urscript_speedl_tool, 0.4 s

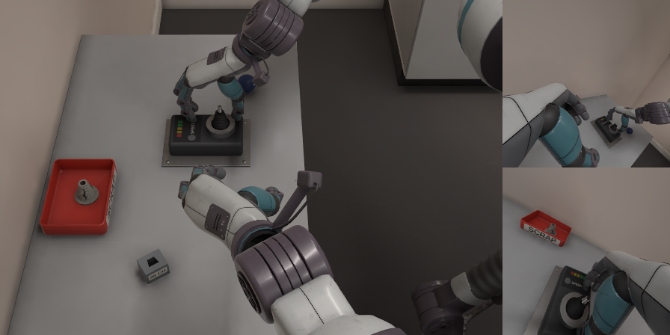R -82 980 939, 0 100 -1, -98 0 20, 70, tips 12 11 152, 30 101 155, 6 101 154. L -14 746 570, 26 64 72, 94 -1 -33, 60, tips 22 -18 153, 30 -98 154, 6 -98 154. Camera 1050, 0 78 63, 100 0 0

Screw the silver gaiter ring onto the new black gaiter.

speedl(in_tool([0.105, 0.026, 0.001, 0.00, -0.01, -0.32]), a=5) # right
rq_move(105) # right
set_thumb([0.016, 0.008, 0.001]) # right
set_index([0.000, 0.000, 0.000]) # right
set_middle([0.000, 0.000, 0.000]) # right
speedl(in_tool([0.000, 0.000, 0.000, 0.00, 0.00, 0.00]), a=5) # left
rq_move(126) # left
set_thumb([0.000, 0.000, 0.000]) # left
set_index([0.000, 0.000, 0.000]) # left
set_middle([0.000, 0.000, 0.000]) # left
